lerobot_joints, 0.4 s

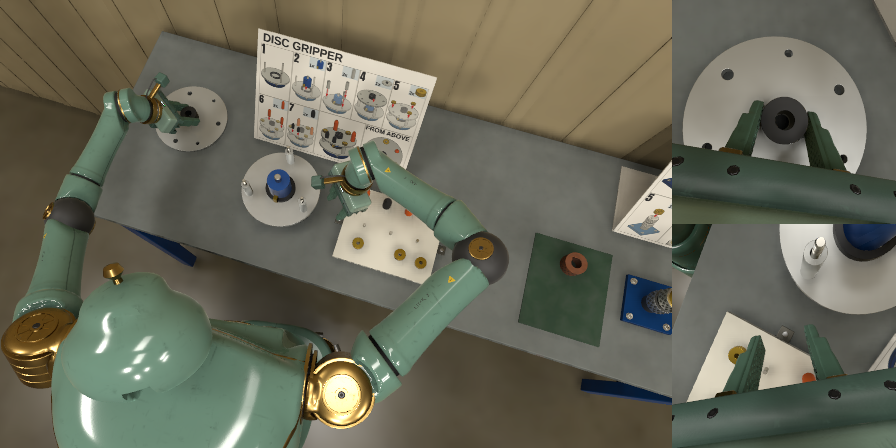R joints 104 46 -112 101 -92 78 -96, 450 -186 966, -15 27 -95, 86 51 1, 44. L joints 61 26 -43 49 -129 70 -61, 683 249 886, 42 -41 -81, -71 -71 -1, 44. Torso joints 350. Base. Camera 106 -219 2007, 28 3 -96, 13 -99 1
{"right_j1.pos": 103.6, "right_j2.pos": 46.0, "right_j3.pos": -112.0, "right_j4.pos": 101.1, "right_j5.pos": -92.4, "right_j6.pos": 78.1, "right_j7.pos": -95.5, "right_grip.pos": 40, "left_j1.pos": 60.9, "left_j2.pos": 26.1, "left_j3.pos": -42.6, "left_j4.pos": 49.0, "left_j5.pos": -129.1, "left_j6.pos": 70.4, "left_j7.pos": -61.1, "left_grip.pos": 40, "t1.pos": 350.3, "forward.pos": 0.0, "left.pos": 0.0, "turn_left.pos": 0.0}

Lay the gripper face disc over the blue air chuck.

{"right_j1.pos": 105.9, "right_j2.pos": 47.2, "right_j3.pos": -115.9, "right_j4.pos": 105.6, "right_j5.pos": -98.0, "right_j6.pos": 79.8, "right_j7.pos": -109.0, "right_grip.pos": 40, "left_j1.pos": 60.7, "left_j2.pos": 26.2, "left_j3.pos": -42.6, "left_j4.pos": 49.3, "left_j5.pos": -129.3, "left_j6.pos": 70.2, "left_j7.pos": -60.8, "left_grip.pos": 32, "t1.pos": 350.3, "forward.pos": 0.0, "left.pos": 0.1, "turn_left.pos": 0.0}
